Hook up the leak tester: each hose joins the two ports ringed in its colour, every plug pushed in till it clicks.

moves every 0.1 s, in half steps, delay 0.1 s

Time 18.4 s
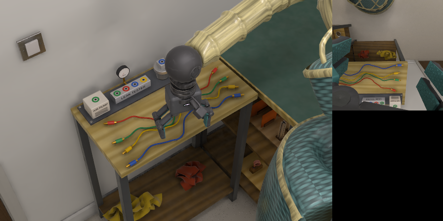C550 R503759459500600501405500470112e598696533

hold
R505508509500506500500
R515520527500514500479
R524532547500522500500
R531540562500530500466
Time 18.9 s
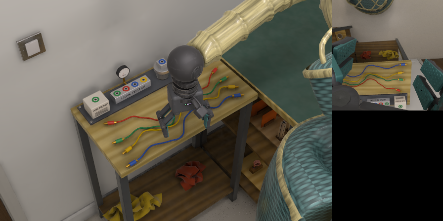C550 R505762463500600501403500477092e600696534

R533546569500534500500
R535550573500536500467
R536552574500536500500
R536552574500536500468
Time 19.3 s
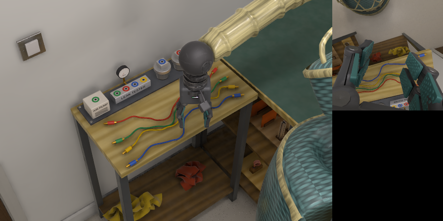C550 R512772478500600501400500503047e612699541

R535550575500538500500
R535550575500538500500
R535550575500536500500
R537552577501536498500
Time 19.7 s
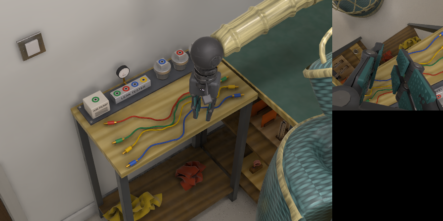C550 R519782493500600500404500528025e625703546

R537552577501536498500
R535550575500536500500
R537548577500536500500
R537550577501536498500
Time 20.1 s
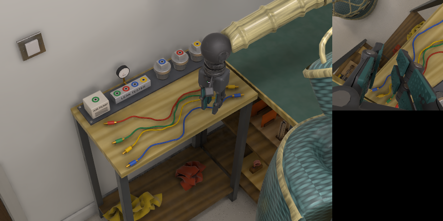C550 R528795512500600500417500556025e637708550

R537552577501536498500
R536552578502536501500
R537550579502538501500
R539550581500538500500
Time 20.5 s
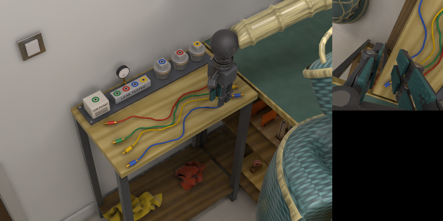C550 R536807530500600500436500576025e648713552

R537550577500536500500
R537552577501536498500
R535552575501536498500e534532509
R533554569500536500500
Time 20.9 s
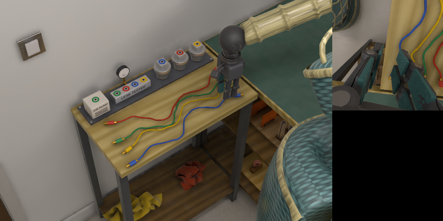C550 R545818547500600499459501591025e657719554

R530556559502534501500
R523550546503528500500
R514544531501520498500
R507534518500512500500
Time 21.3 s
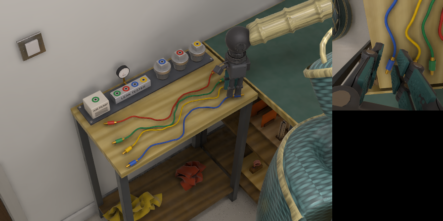C550 R551830559500600500482500598025e662726556

R504520511502506501500
R502506504
hold
hold
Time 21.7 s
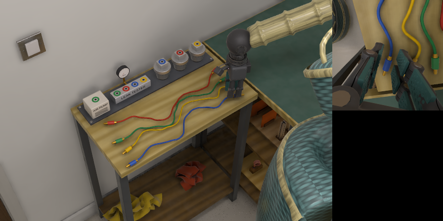C550 R552833561499600500486500599025e662729557

R498500499
R500502500
R499506502500498500500
R500510503500494500500
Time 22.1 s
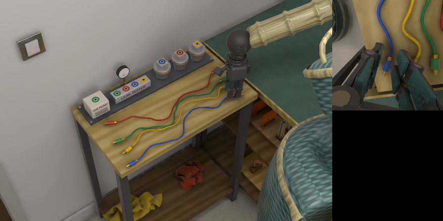C550 R552834561500600500486500599025e662729557

R500512503
R501510506500496500500
R499510504500496500500
R500510500
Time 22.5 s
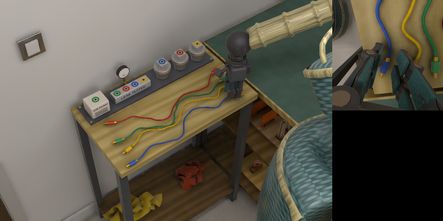C550 R552836562500600500482500598025e662730557

R501510498
R500510500
R500512500
R498512499
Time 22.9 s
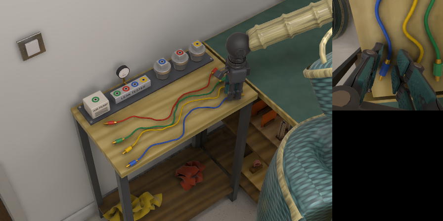C550 R552839562500600500481500598025e662731558

R498510499
R500510500
R500512500
R500500500
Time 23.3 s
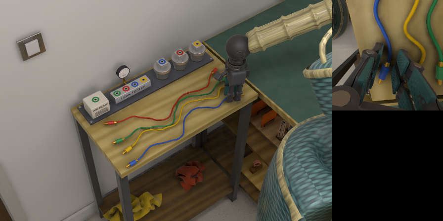C550 R552841562500600500481500598025e661733558

hold
hold
hold
hold
hold
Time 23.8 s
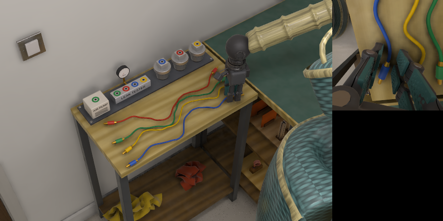C550 R552841562500600500481500598025e661732558

R498500499500500500475
hold
hold
hold
hold
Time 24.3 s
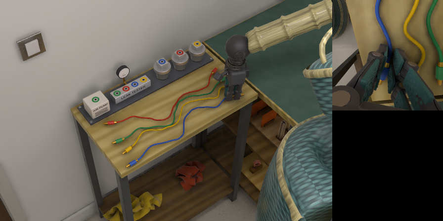C550 R551841562500600500481500598012e661732558

hold
hold
R500484500
R497468500500502503500
R490454503504504508500
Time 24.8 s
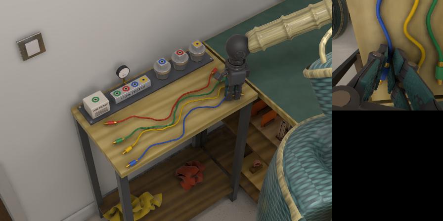C550 R552840562500600500481500598011e661732558

R482450504506508515500
R475446506508512522500
R471446508512516527500
R465448509512518530500
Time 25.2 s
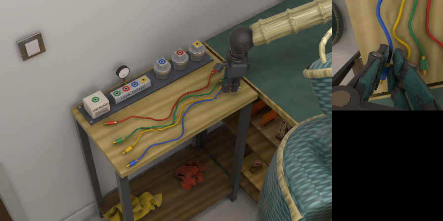C550 R548829563489599505487494599011e666727556

R458456508513518533500
R453464512513518533500
R450470512514518531500
R449474511514518531500e502512504
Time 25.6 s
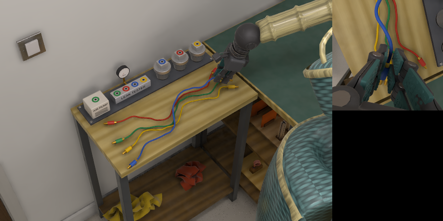C550 R539819566468593517504483598011e671725554

R446474511513518533500
R447476512513518533500
R447478510514516531500
R445478508514518531500
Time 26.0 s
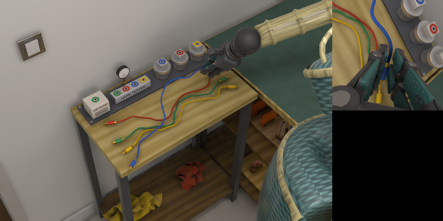C550 R530814568453583530520477595011e670728555

R446478511513518533500
R447480512514518534500
R447480512515518532500
R446478511515518532500
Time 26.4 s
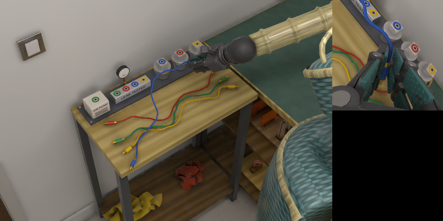C550 R517809571439565546540475588011e667738558

R444478510515520532500
R447482510513520533500
R450484512513518533500
R455490516515518532500
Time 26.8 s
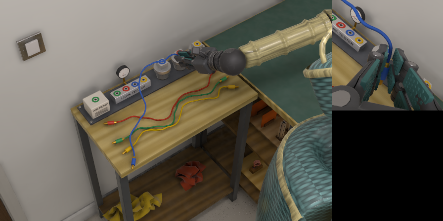C550 R505804573434544560557478579012e659754562

R460500519515520532500
R467510523515520532500
R474518528515518532500
R478522531514518531500
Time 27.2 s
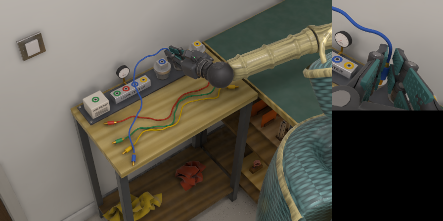C550 R496803577435522573571486569012e650771563

R481524531512516527500
R480522530510512520500
R481516528506510515500
R483512522
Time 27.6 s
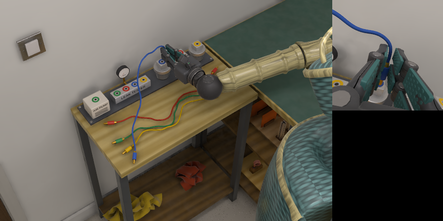C550 R492808584441503580580495559012e643787561

R487506520
hold
R498500503500500500500
hold
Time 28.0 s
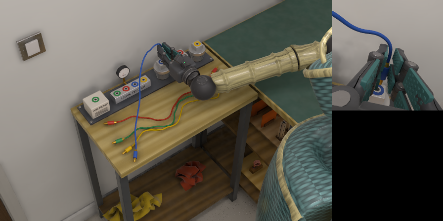C550 R489809588443500582582497557012e639789561

hold
R498506499
R498512499
R498514499
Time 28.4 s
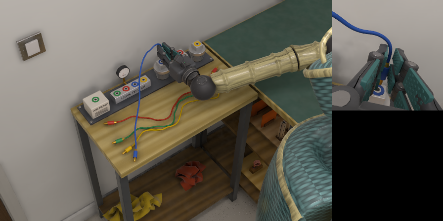C550 R489810588443500582582497557012e639790561

R498512499
R500510500
R500510500
R500510500
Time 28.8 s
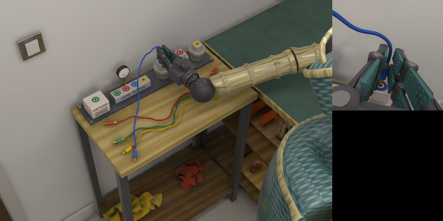C550 R489812588443500582582497557012e639791561

R500512500
R500520500500500500500
R498530499
R498540499
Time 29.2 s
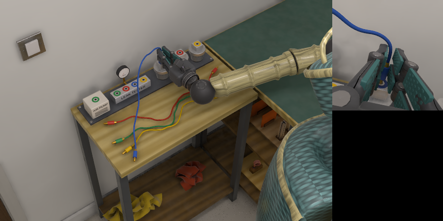C550 R489814588443499582582497557012e638793560

R498540499
R499542502
R499538502
R499518502
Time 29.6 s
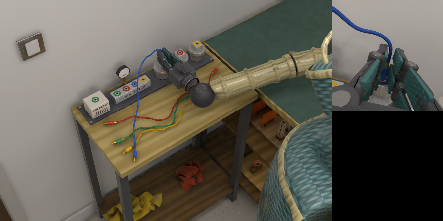C550 R489816588443496582582497557012e638795560

R497498500
R497494500
hold
hold
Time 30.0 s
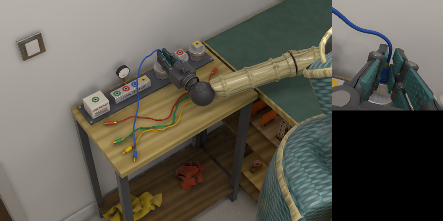C550 R489816588443500582582497557012e638793560

R498498499500500500514
R500500497
R502502497
R505502494
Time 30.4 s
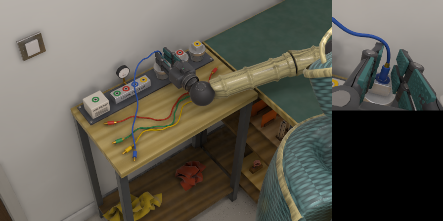C550 R489816588443500582582497557026e638793560

R511498486
R517494475496498502500
R524486466490496503500
R529478459485494503500
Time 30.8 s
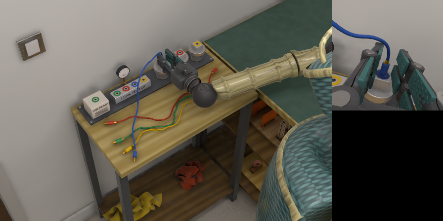C550 R491816585442501582582498558026e641793560

R532474456478490503500
R527474452470488502500
R516480449468486503500
R502488446466486501500
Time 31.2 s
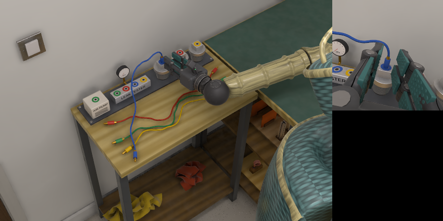C550 R497811575437512577578510562026e650790561

R489496443466488499500
R478502440465488496500
R472506438465488493500e478490503
R472508438466488491500e475486503
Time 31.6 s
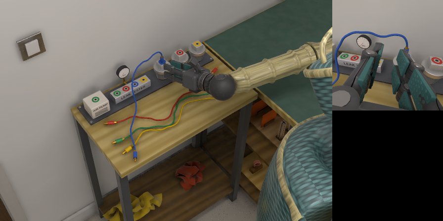C550 R496810563430531565571526565026e651786561

R471510440467488490500
R469508438467490487500
R469510438467494484500
R469508438468496483500
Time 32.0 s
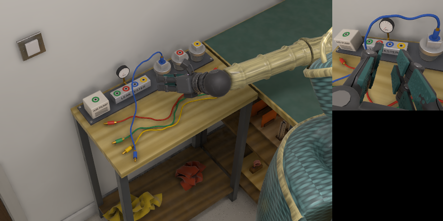C550 R489812549429551549569537562026e644782562

R469510438468496480500
R471510437470498477500
R469510438473502476500e426486494
R469512435474506475500
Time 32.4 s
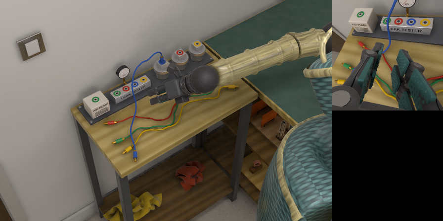C550 R483815536437570533573541554026e631776562

R471512437474508475500
R471510437477510474500
R471510437478512473500
R471510437480514474500
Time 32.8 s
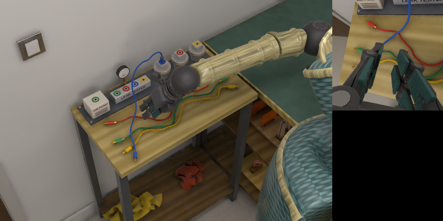C550 R476817522453586521583535542026e613774559

R472512435481518475500
R473514436482520474500
R477520442484522475500
R478526447486522476500
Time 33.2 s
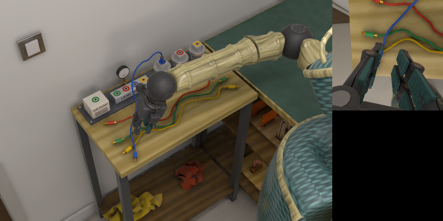C550 R470820508473596512594523526026e594772553

R481534452486524476500e437528467
R485538458486524479500e446532468
R487540465489522481500
R491538473493518487500
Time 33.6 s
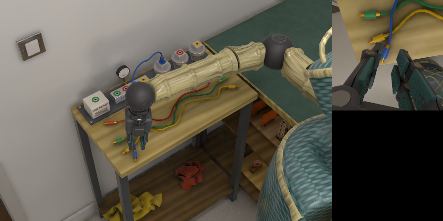C550 R466827497491600504599508507026e580777546

R493534479495514491500
R497526488496508495500
R499514494500504497500
hold
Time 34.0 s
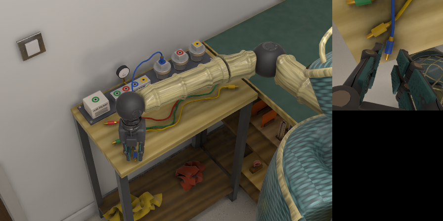C550 R464834492500600500600500496026e574781542

hold
R500500500
R501504498499496502500
R504508495499492502500
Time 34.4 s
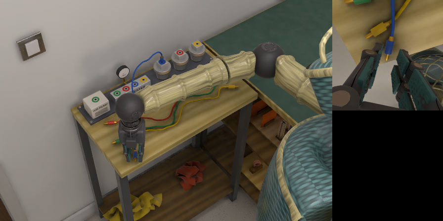C550 R464835492500600500600500496026e574781542

R503508492500490500500
R502508494500492500500
R501510496
R501510498500498500500
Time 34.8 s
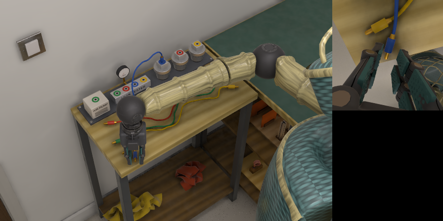C550 R465837491500600500600500502026e574782542

R500510500
R500512500
R500512500
R500510500
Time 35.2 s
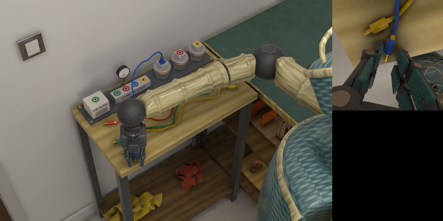C550 R465840491500600500600500503026e574783542

R500510500
R500512500
R500512500
R500500500
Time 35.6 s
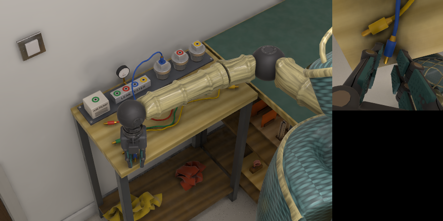C550 R465841491500600500600500503026e574784542

hold
hold
hold
hold
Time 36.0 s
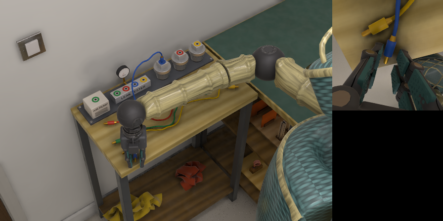C550 R465841491500600500600500503026e574784542

hold
R512498501
R524498506
R534498509
R539500508
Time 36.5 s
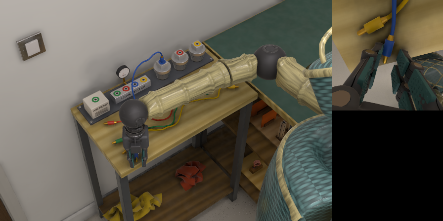C550 R467841491500600500600500503026e577784543

R539500508
R534496509
R518480503
R500466503500498500500
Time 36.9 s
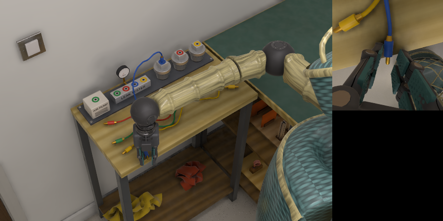C550 R475841493499600500600501503026e584783547

R493474509500486500500
R492490519500472500500e502498501
R492500529500466500500
R490500535500466500500
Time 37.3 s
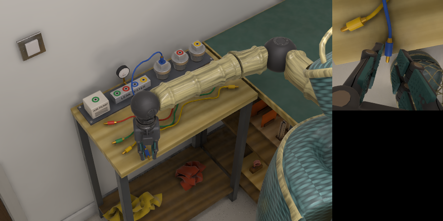C550 R475836496499600500599501513026e584781548

R489498534500466500500
R491498528500468500500
R495500516502480501500
hold
